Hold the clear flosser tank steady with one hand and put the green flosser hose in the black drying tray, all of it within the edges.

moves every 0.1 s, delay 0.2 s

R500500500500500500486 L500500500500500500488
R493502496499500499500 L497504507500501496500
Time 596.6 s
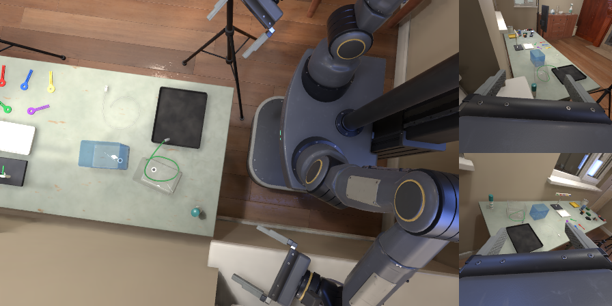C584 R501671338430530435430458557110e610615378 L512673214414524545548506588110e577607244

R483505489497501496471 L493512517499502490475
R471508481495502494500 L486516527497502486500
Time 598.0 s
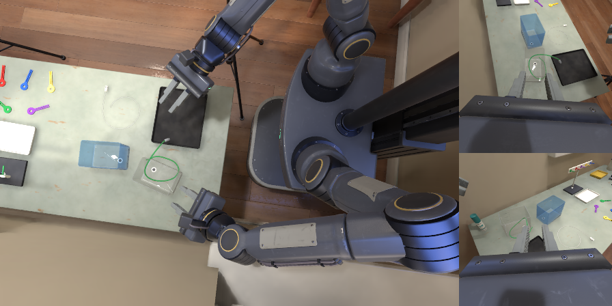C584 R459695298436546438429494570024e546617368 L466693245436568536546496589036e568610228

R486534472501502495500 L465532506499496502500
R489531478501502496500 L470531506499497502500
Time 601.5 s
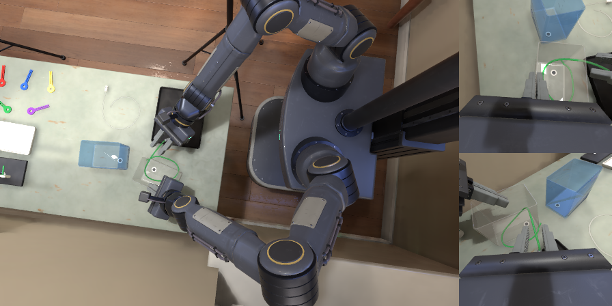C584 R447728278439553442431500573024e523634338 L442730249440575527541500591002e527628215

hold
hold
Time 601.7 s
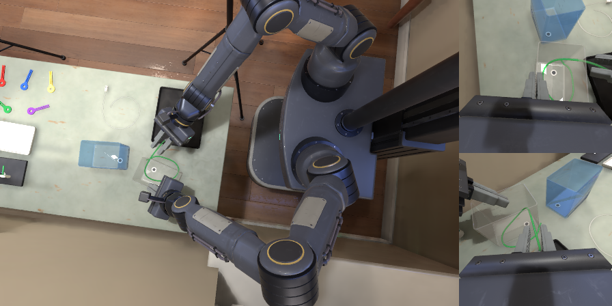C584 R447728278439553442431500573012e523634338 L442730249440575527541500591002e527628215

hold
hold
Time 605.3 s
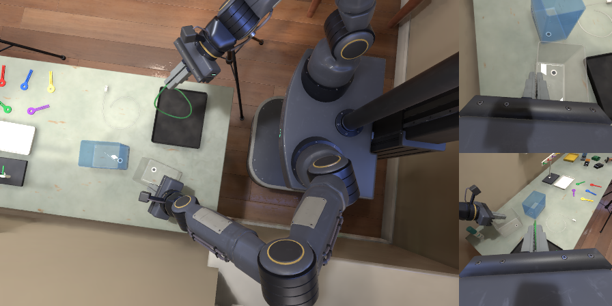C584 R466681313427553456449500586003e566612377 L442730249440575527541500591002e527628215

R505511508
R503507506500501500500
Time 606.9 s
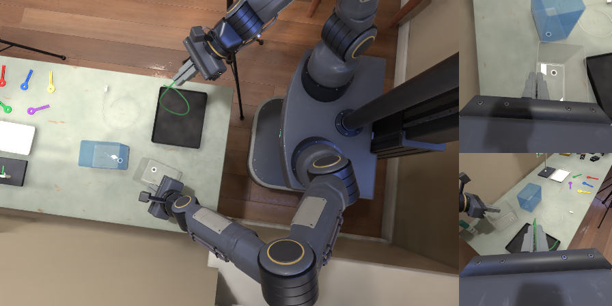C584 R469688318427553458451500587003e569609369 L442730249440575527541500591002e527628215

hold
hold
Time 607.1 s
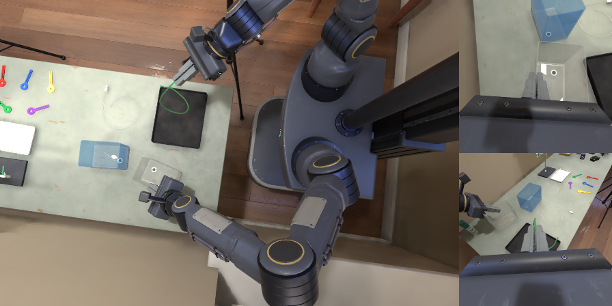C584 R469688318427553458451500587003e569609369 L442730249440575527541500591002e527628215

hold
hold
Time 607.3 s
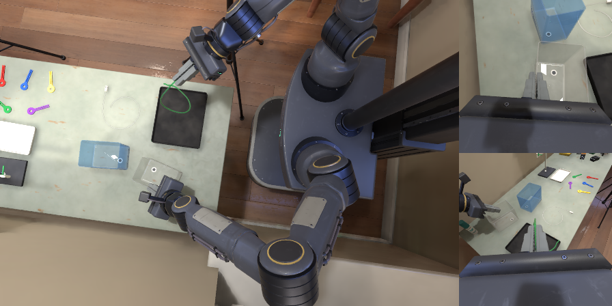C584 R469688318427553458451500587003e569609369 L442730249440575527541500591002e527628215

hold
hold
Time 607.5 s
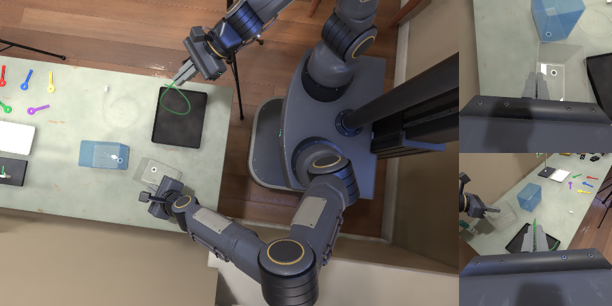C584 R469688318427553458451500587003e569609369 L442730249440575527541500591002e527628215

hold
hold
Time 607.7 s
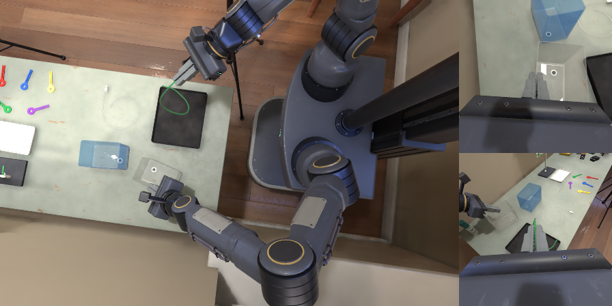C584 R469688318427553458451500587003e569609369 L442730249440575527541500591002e527628215

hold
hold
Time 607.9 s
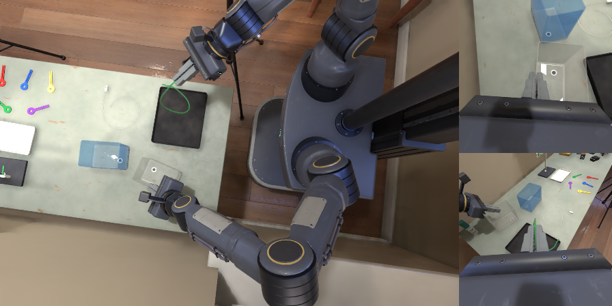C584 R469688318427553458451500587003e569609369 L442730249440575527541500591002e527628215

hold
hold
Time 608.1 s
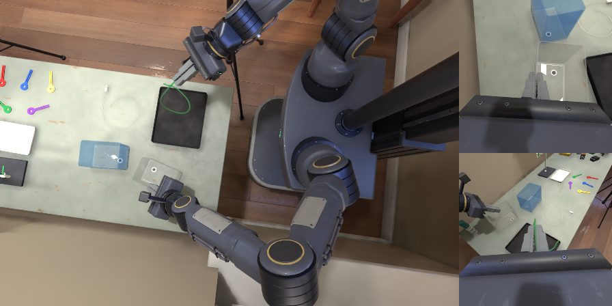C584 R469688318427553458451500587003e569609369 L442730249440575527541500591002e527628215

hold
hold
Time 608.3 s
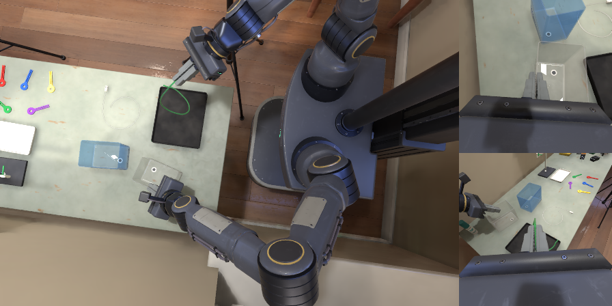C584 R469688318427553458451500587003e569609369 L442730249440575527541500591002e527628215

hold
hold
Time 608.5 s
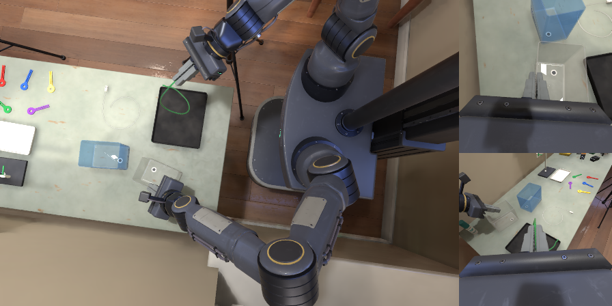C584 R469688318427553458451500587003e569609369 L442730249440575527541500591002e527628215

hold
R504506490
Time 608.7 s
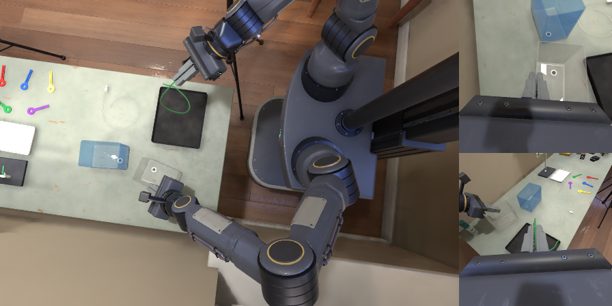C584 R469688318427553458451500587003e569609369 L442730249440575527541500591002e527628215

R506513481e497495462
R506521479e492497452
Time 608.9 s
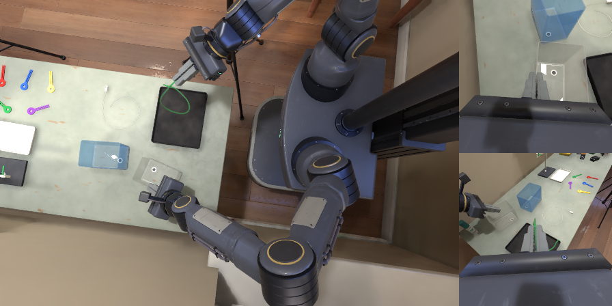C584 R469688317426553458451500587003e569609369 L442730249440575527541500591002e527628215

R505528484e486501453
R503535493500499500500e478506458
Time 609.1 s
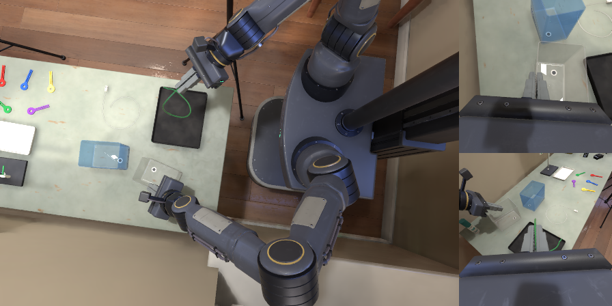C584 R470693311427554458451500587003e567608357 L442730249440575527541500591002e527628215

R500538499e472510465
R499538503500498500500
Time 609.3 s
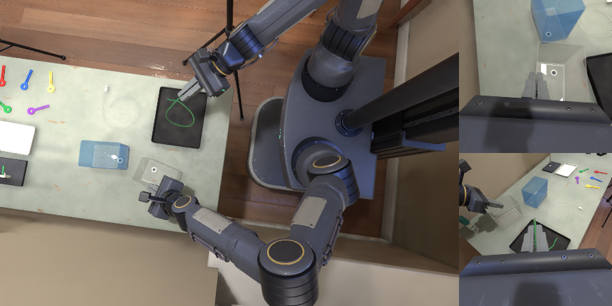C584 R471698309427553458451500587003e565608352 L442730249440575527541500591002e527628215

R499538504
R500538505500498500500
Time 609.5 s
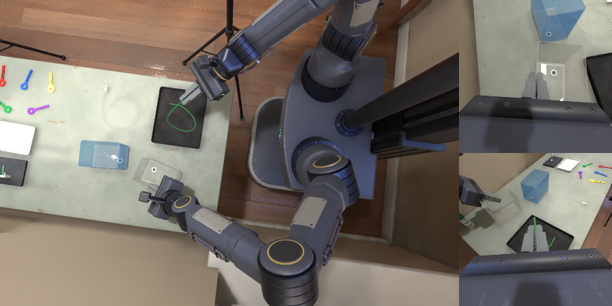C584 R470706309427554457450500586003e559610344 L442730249440575527541500591002e527628215

R500538505500498500500
R499536504500498500500
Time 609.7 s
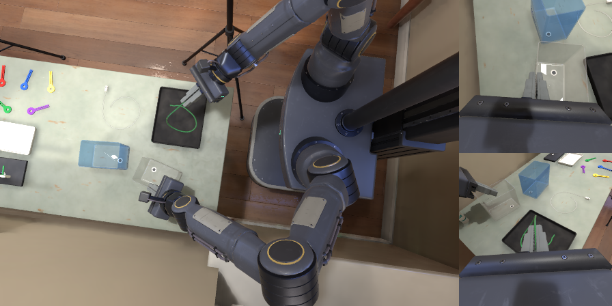C584 R470715310428554457449500586003e552614338 L442730249440575527541500591002e527628215

R499534503500498500500
R500528503500498500500
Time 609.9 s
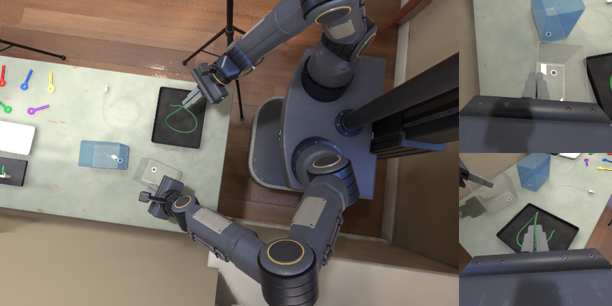C584 R470723311428554455447500585003e545618334 L442730249440575527541500591002e527628215

R500521503
R500515502500499500500
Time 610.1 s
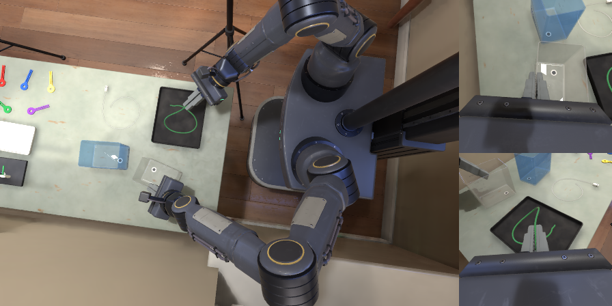C584 R469731312429554454446500584003e535626330 L442730249440575527541500591002e527628215

R501511501
R501506500
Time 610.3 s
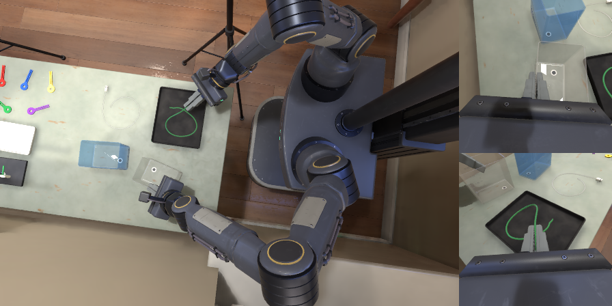C584 R469734312429554454445500584003e533627329 L442730249440575527541500591002e527628215

hold
hold
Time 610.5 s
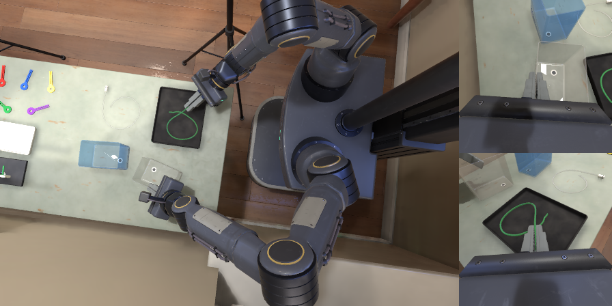C584 R469736312430554454445500583003e530630328 L442730249440575527541500591002e527628215

hold
R501500501500500500521 L501500501
hold
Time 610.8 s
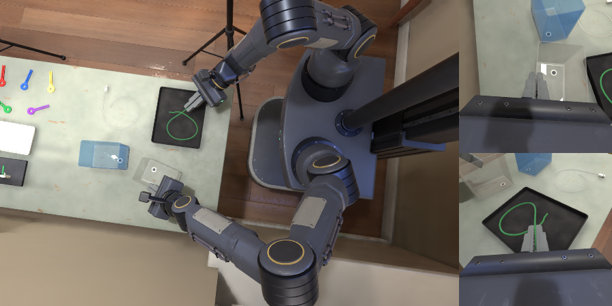C584 R469736312430554454445500583003e530630328 L442730249440575527541500591002e527628215

hold
R501497500 L501499501500500500500
R502488501
